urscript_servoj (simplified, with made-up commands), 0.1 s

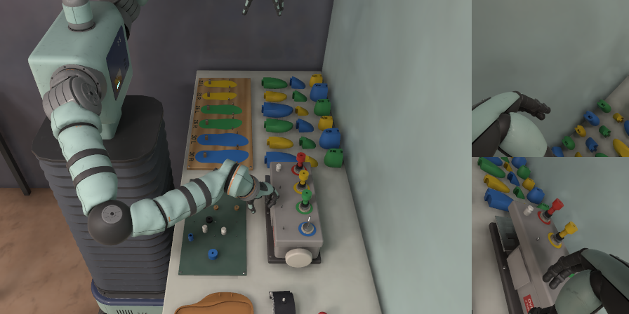R joints 31 66 -40 106 77 -57 26, 471 -281 990, 0 -1 -100, 86 51 0, 35, tips 13 16 104, 20 63 105, 5 63 105. L joints 112 66 -75 106 118 -100 97, 471 142 1347, 0 0 -100, -100 0 0, 81, tips 13 10 103, 18 -89 104, 3 -90 105. Torso joints 379. Base. Camera 411 -997 1873, -1 72 -70, 100 1 0
right: servoj([0.5376, 1.1526, -0.7035, 1.8421, 1.3481, -1.0025, 0.4518])
right: rq_move(146)
right: set_thumb([0.013, 0.016, 0.104])
right: set_index([0.020, 0.063, 0.105])
right: set_middle([0.005, 0.063, 0.105])
left: servoj([1.9517, 1.1497, -1.3125, 1.8548, 2.0590, -1.7529, 1.6997])
left: rq_move(0)
left: set_thumb([0.013, 0.010, 0.103])
left: set_index([0.018, -0.089, 0.104])
left: set_middle([0.003, -0.090, 0.105])
set_torso([0.379])
set_base([0.000, 0.000, 0.0000])

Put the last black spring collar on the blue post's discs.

right: servoj([0.4308, 1.1761, -0.7105, 1.9578, 1.2819, -0.9389, 0.4279])
right: set_thumb([0.012, 0.016, 0.104])
